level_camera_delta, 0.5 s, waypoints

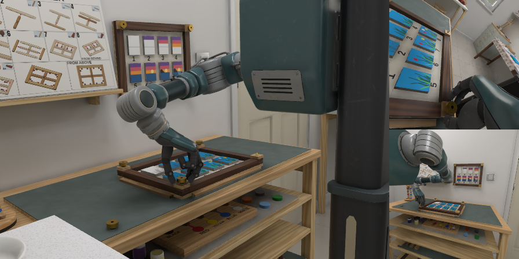R -46 291 874, 0 100 0, 93 0 36, 29, tips 15 25 124, 24 69 126, 6 69 126, -10 40 66, -21 39 59. Base. Camera 357, -1 19 98, 100 4 0

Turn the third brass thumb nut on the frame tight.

R500500500500500500475t501512497i499489498m500491498r500500499l500500499 B500500500
